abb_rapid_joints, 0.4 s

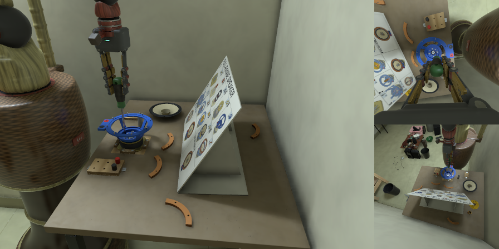R joints -4 -13 33 123 1 37 -89, 378 27 215, 0 1 -100, -100 -4 0, 31. Torso joints 251. Camera 828 -681 539, -26 83 -49, 95 30 -1
MoveAbsJ [-4.0,-13.4,33.0,123.0,0.7,37.4,-88.8], vmax, fine, tool0;
g_MoveTo 30.7;
Set_torso [250.8];

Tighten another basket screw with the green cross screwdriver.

MoveAbsJ [-4.1,-13.6,33.3,123.1,0.8,37.2,-146.7], vmax, fine, tool0;
g_MoveTo 21.7;
